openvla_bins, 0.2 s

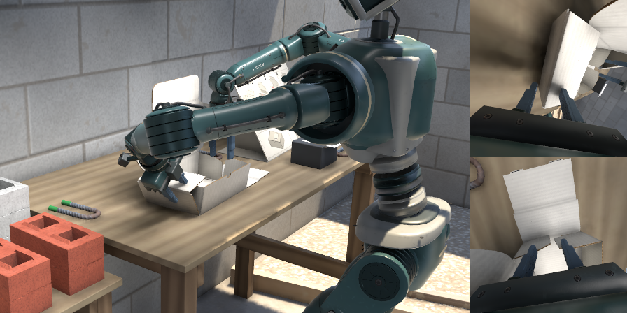R -39 -9 1796, 0 95 32, 88 16 -45, 47. L -142 80 1530, 30 55 78, 40 -82 42, 44. Base. Camera 1398, 4 -95 -30

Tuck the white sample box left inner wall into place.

128 128 128 128 128 128 109 133 122 134 104 123 140 94 128 128 128
